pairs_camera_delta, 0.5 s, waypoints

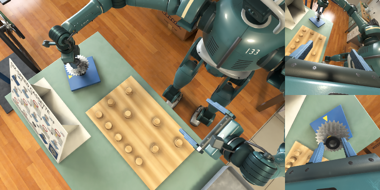R -323 -162 1034, -2 32 95, -10 -94 31, 52. L 164 68 651, -50 -49 72, 67 -74 -5, 110. Base. Camera 1084, 2 -32 -95

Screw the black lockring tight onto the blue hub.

R: position x=+0 y=+0 z=+0 rotation rx=+1.2 ry=-18.9 rz=-56.1 | L: position x=+0 y=+0 z=+0
